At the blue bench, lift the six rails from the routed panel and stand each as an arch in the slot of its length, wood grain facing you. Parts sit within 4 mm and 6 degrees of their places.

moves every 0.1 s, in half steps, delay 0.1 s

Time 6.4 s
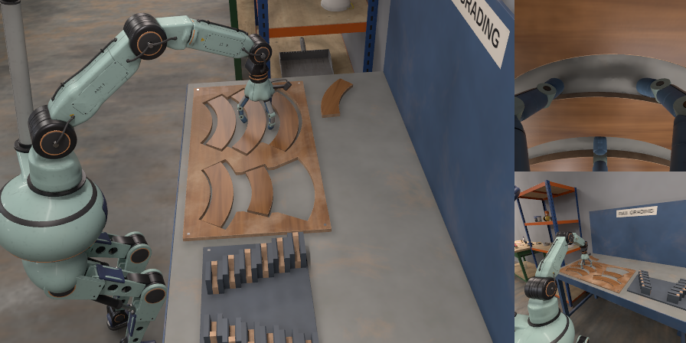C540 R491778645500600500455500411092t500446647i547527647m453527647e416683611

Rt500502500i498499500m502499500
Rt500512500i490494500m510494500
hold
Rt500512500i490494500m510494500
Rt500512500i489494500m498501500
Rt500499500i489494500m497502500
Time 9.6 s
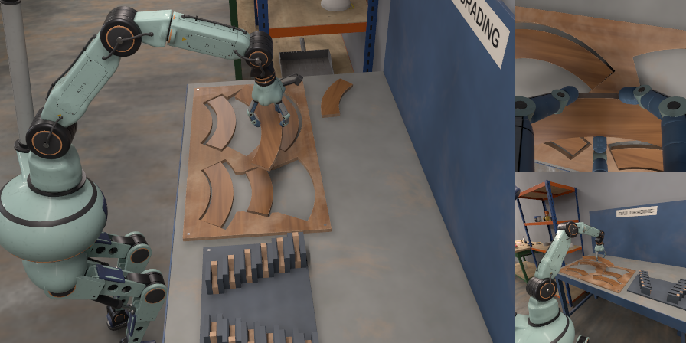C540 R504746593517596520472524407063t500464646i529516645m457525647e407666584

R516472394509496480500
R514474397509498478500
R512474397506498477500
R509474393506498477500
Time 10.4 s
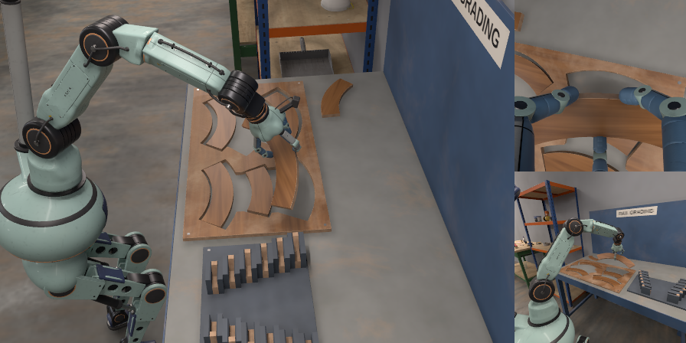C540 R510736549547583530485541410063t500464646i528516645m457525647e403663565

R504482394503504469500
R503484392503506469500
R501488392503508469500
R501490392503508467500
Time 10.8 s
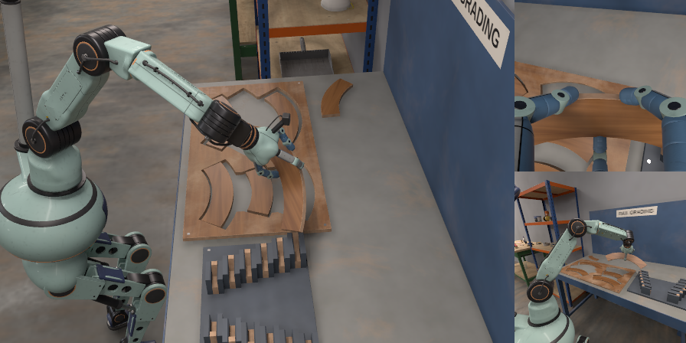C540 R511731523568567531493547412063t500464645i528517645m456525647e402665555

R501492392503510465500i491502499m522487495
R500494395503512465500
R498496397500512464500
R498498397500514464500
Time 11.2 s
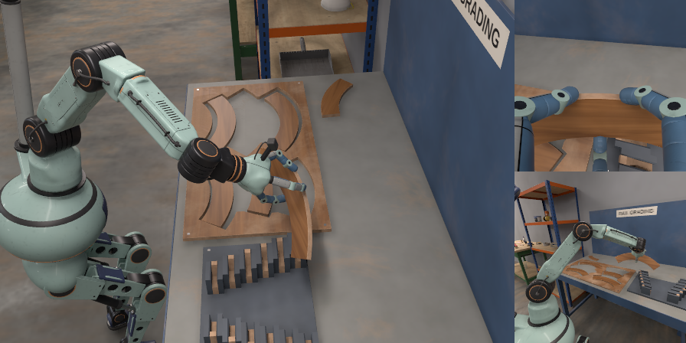C540 R512729502583548527499550413064t500464645i529517646m456525647e402671542

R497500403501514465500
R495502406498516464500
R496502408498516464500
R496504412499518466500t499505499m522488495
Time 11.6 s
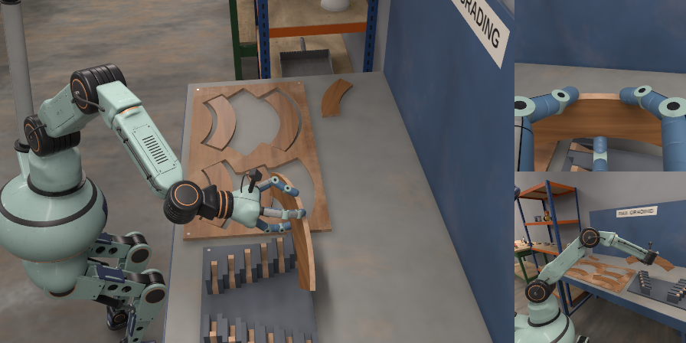C540 R512729477597521515503549413063t500465645i529517646m456525647e402680531

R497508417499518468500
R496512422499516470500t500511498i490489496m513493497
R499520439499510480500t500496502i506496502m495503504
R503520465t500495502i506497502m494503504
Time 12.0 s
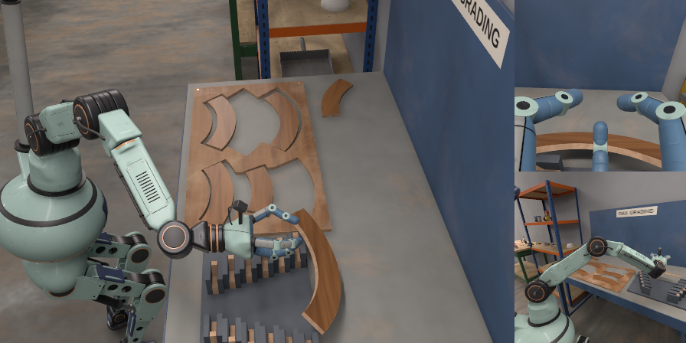C540 R511731461600502505503548412033t500474644i517514643m480512642e404691522

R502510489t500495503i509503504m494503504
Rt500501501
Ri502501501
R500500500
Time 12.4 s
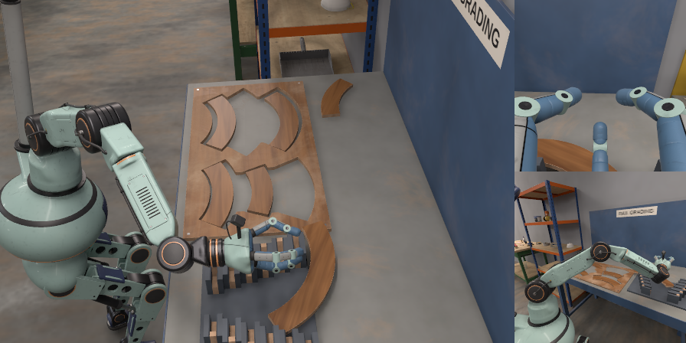C540 R511732459600501504503548412045t500469646i526515647m473515647e404693521

hold
Rt500498500i503501500m498501500
R501502508501496506500t500486500i513507500m488507500
R505504519502492516500t500477500i520512500m480512500
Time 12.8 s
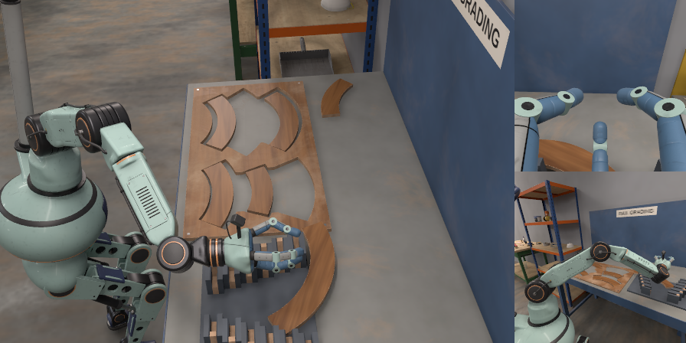C540 R511732459600501505503548412047t500469646i527516647m473516647e404692521

R508506535502488526500
R507508547502486538500t500488500
R505510558503486546500
R504512564504486548500
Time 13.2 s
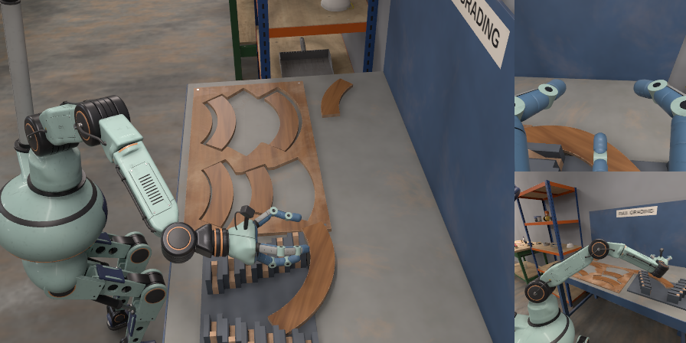C540 R513735469595528515499550414090t500447647i546527647m454527647e404686525

R507514570502486550500
R507516572500488551500i501500500
R506516578498490553500
R505516580496494553500
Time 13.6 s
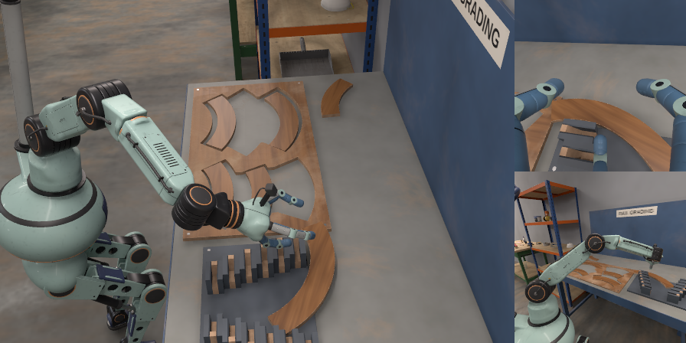C540 R513740486576561523488548413092t500446647i546527647m453527647e407682533

R503518585495496556500
R502520589493498556500
R501522595489500556500
R498524604487504559500
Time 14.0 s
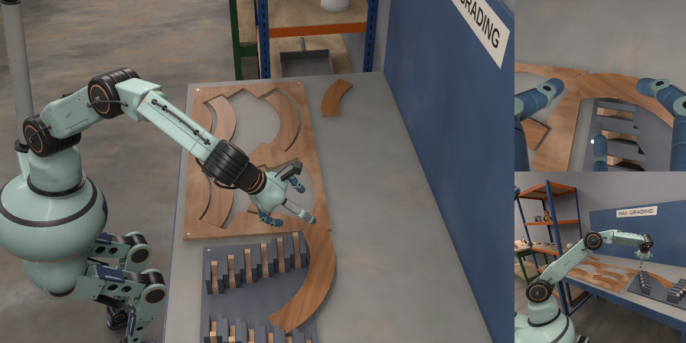C540 R513744505545587519472534410092t500446647i547527647m453527647e413682543

R496526606485508557500
R494526602480508552500
R492524588481508544500
R493518570485508535500
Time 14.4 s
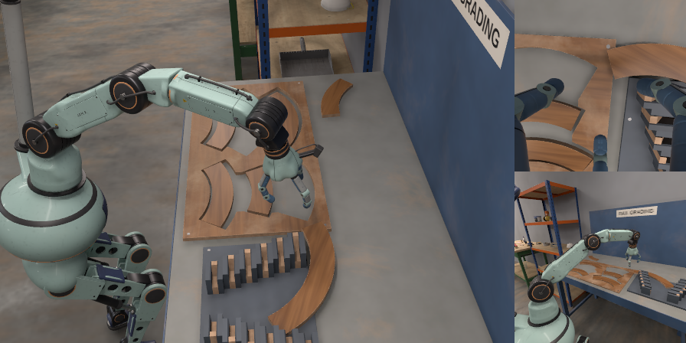C540 R511749525513599506459511409092t500446647i547527647m453527647e423689556

R494512541491506522500
hold
hold
hold
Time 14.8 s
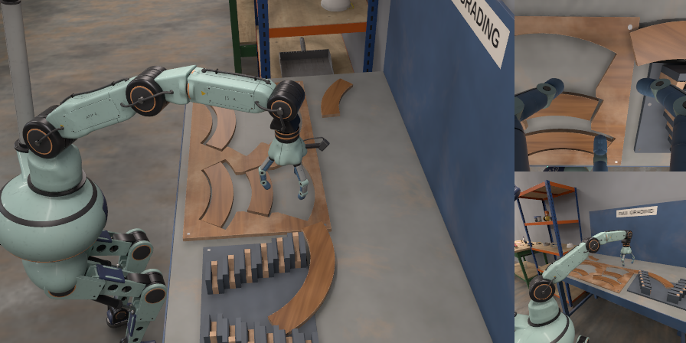C540 R510751532500600500455500411092t500446647i547527647m453527647e427694558

hold
B504499494
B514496481
R502502502 B527491465
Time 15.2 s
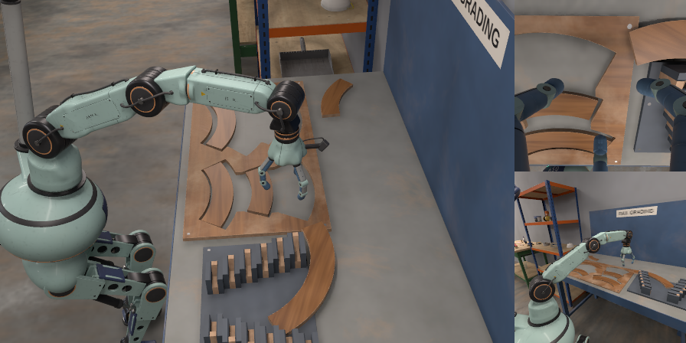C540 R510751530500600500454500411092t500446647i547527647m453527647e428694557

B539487451
B547485440
B551483434
B550483434
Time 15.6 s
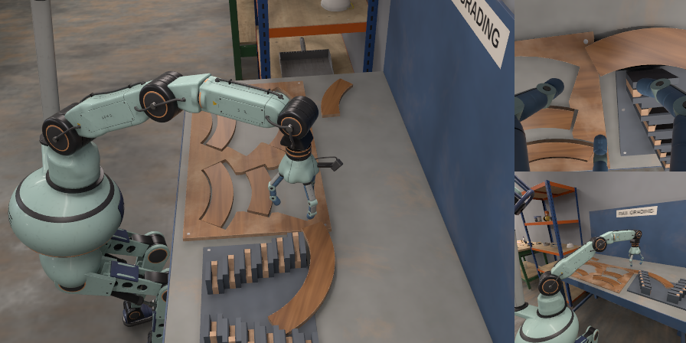C540 R518751508500600500440500420092t500446647i547527647m453527647e443693546

B548483436
B542485443
B533489455
B521493472
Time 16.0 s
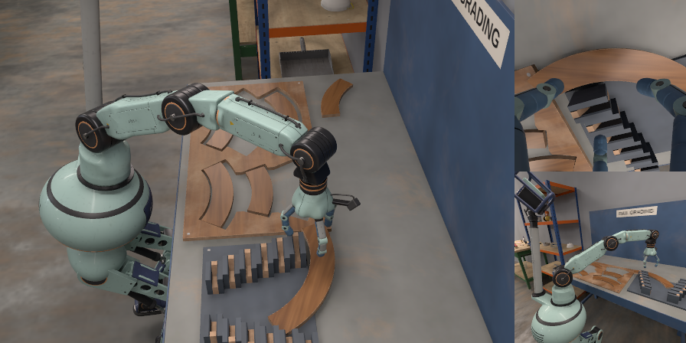C540 R523752480500600500427500432092t500446647i547527647m453527647e455694533

B509497488
hold
hold
hold
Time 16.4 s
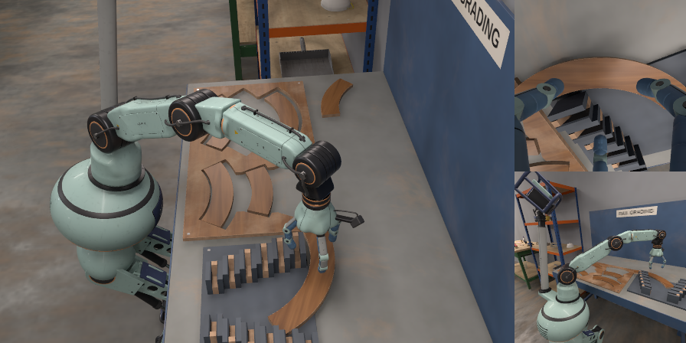C540 R523751475500600500424500435092t500446647i547527647m453527647e456694531

hold
hold
hold
R510524496500498500500
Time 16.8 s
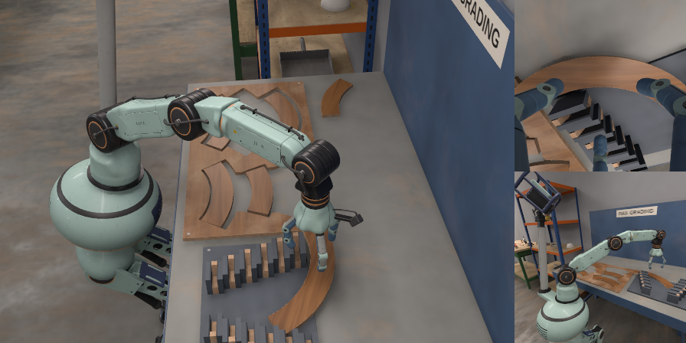C540 R523751475500600500424500435092t500446647i547527647m453527647e456693531

R521550495
R527562492500498500500
R525560492498496500500
R517556495
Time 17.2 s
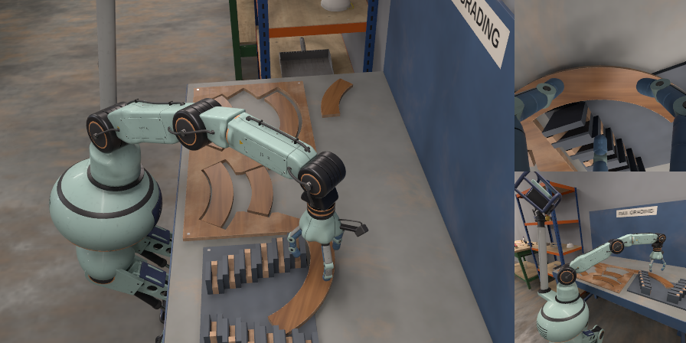C540 R527762474500600500425500433092t500446647i547527647m453527647e460704529

R510550498
R504542499
R502534500
R500518500
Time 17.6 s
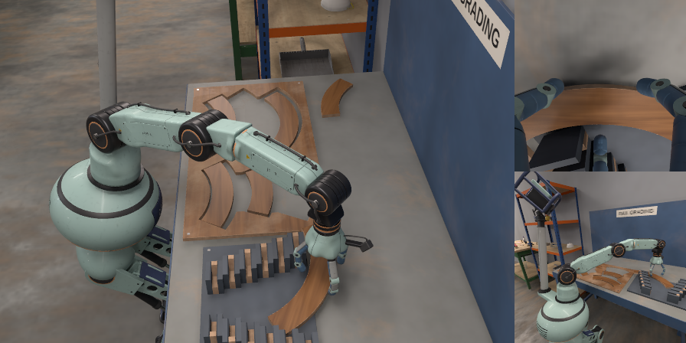C540 R529773474500600500426499433092t500446647i547527647m453527647e461707528

hold
hold
hold
hold
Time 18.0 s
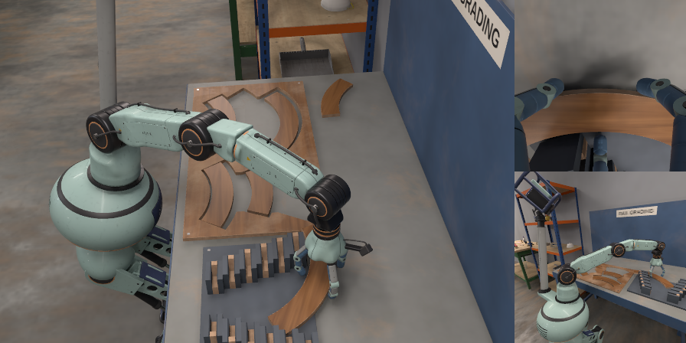C540 R529774474500600500426500433092t500446647i547527647m453527647e461707529

R500506498
R500510498
R500512500
R500510500
R500508500
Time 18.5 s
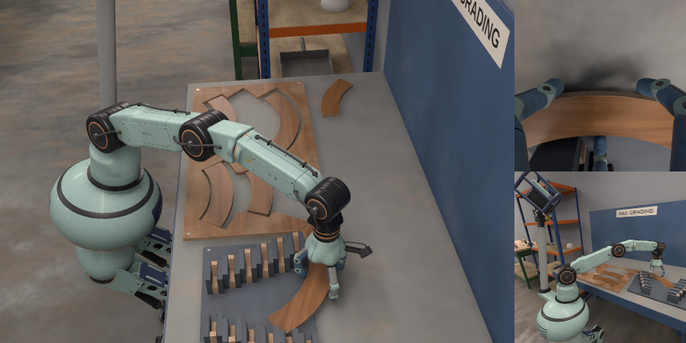C540 R529775473500600500426500433092t500446647i547527647m454527646e461707528

R500500500
hold
hold
hold
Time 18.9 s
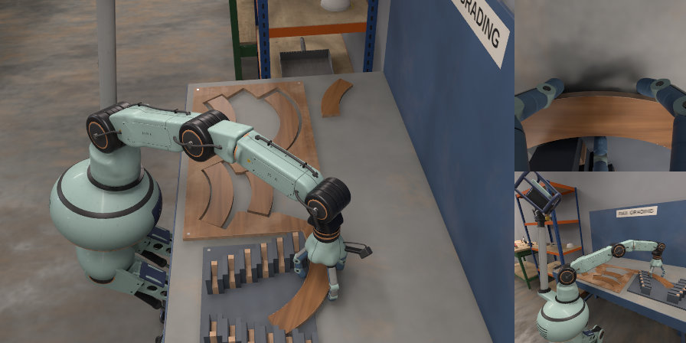C540 R529775474500600500426499433092t500446647i547527647m454527646e461707529

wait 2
Rt500512500i490494500m510494500
hold
Rt500512500i490494500m510494500
Rt500512500i489494500m499500500
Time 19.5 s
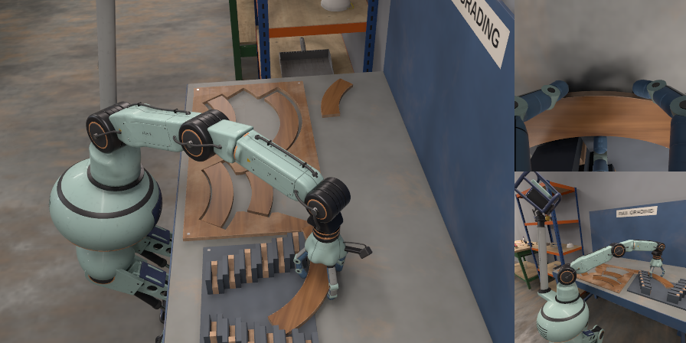C540 R529775474500600500426499433075t500456647i539522647m459524647e461707529

Rt500499500i489494500
Rt500502499i497499499m505496499
Rt500505498i494498498m516490498
Rt500513497i487494495m520488496
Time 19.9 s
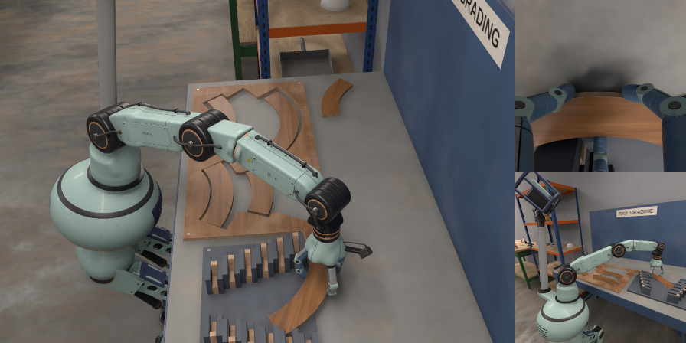C540 R529775474500600500426499433068t500460646i533518647m459524646e461707529

Ri485493495m520489496
hold
Ri488498497
R500502500i489500497m519488496
hold
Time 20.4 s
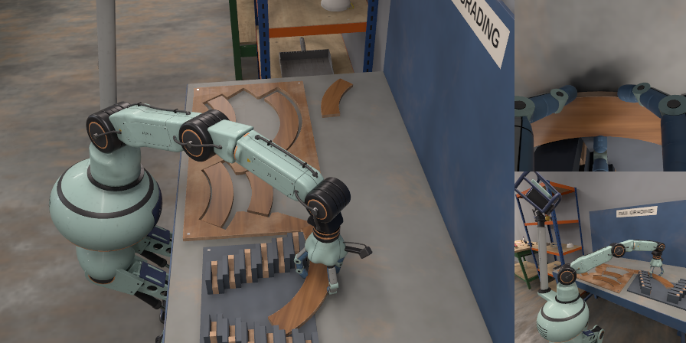C540 R529775474499600500426499433063t500462646i530513645m459524646e461707529

Ri488501497
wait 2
R500500500i488502497m519487496
R500494500
R502482500i487503498
R502470500
R500460500
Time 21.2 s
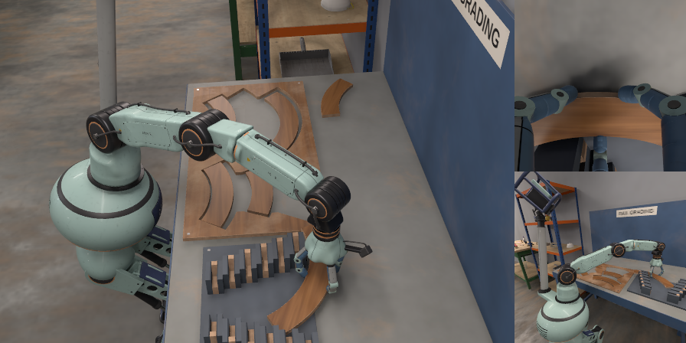C540 R529773474500600500426500433063t500463646i530515645m458524647e461707529

R498448500502500500500
R498438498501496496500
R499434494502490489500
R498438490503486481500
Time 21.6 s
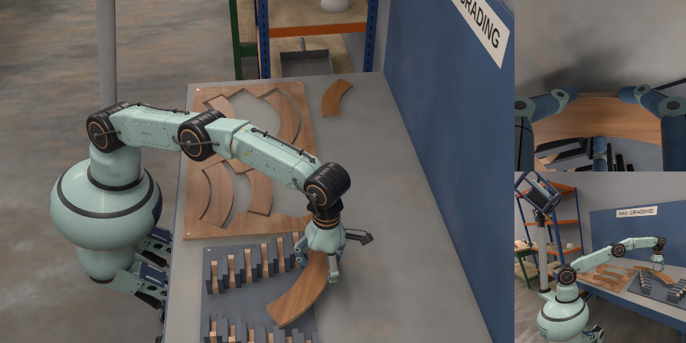C540 R529761473503600500428502431063t500463646i529515646m457524647e459704528

R496448486502482475500i488503497m520486495
R492452485502482471500
R488456486501484469500
R484458486503484467500
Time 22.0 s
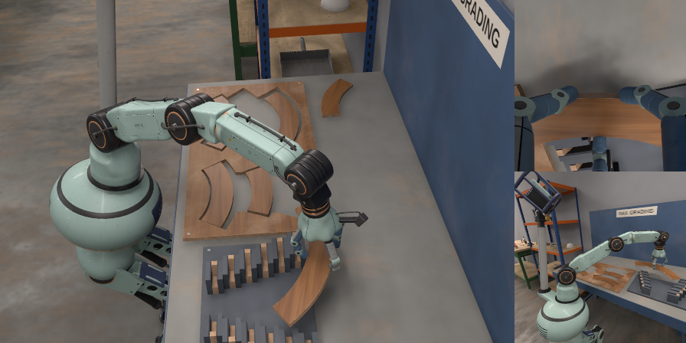C540 R529750470522597504439517422064t500463646i528516645m456524647e451688529

R483460484503486467500
R483464484503488467500
R482466489503488467500i490502498m522488495
R482468491503490465500
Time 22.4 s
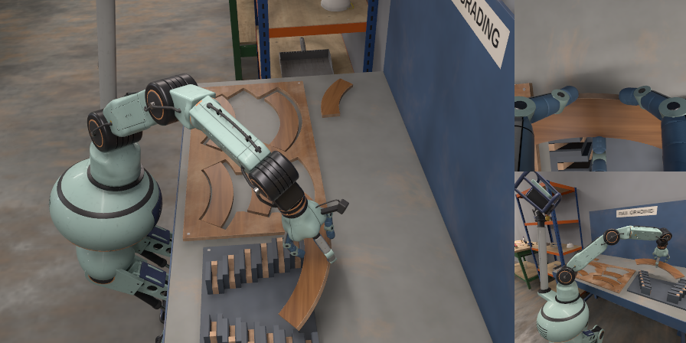C540 R526741467545589509454532417064t500464646i528517645m456524647e442678530

R482472491501492465500
R480476491501492465500
R478478491501494465500
R478480489499496466500
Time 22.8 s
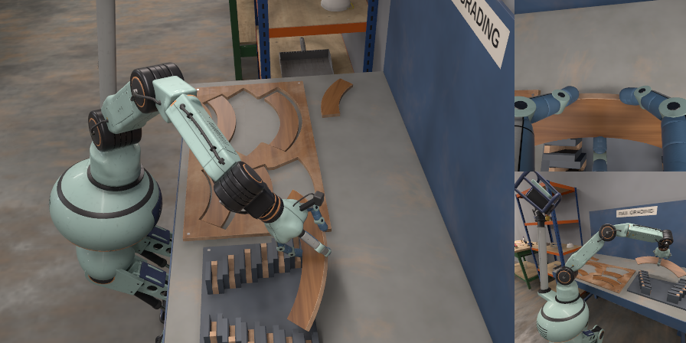C540 R522734465569571513471544415064t500464646i528517646m456525647e435672530

R478482487497498466500
R478486487496500464500
R478490489496500464500
R480494491496502464500
